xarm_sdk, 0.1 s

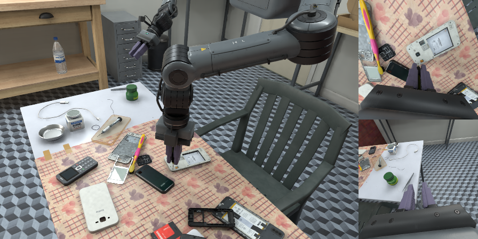R 454 -265 120, 77 28 -58, 35 -94 0, 22. L 529 355 50, 0 0 -100, -76 65 0, 10. Base. Camera 782 882 579, -37 -74 -56, -91 41 5
right.set_servo_cartesian([453.8, -264.8, 120.0, 179.7, -54.9, 20.7])
right.set_gripper_position(199)
left.set_servo_cartesian([529.1, 354.6, 50.3, -180.0, 0.2, -130.8])
left.set_gripper_position(91)
base.move(0.0, 0.0, 0.0)

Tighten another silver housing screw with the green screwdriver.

right.set_servo_cartesian([453.9, -264.7, 120.0, 179.8, -54.9, 20.8])
left.set_servo_cartesian([529.2, 354.5, 53.4, -179.9, 0.2, -130.8])
left.set_gripper_position(0)
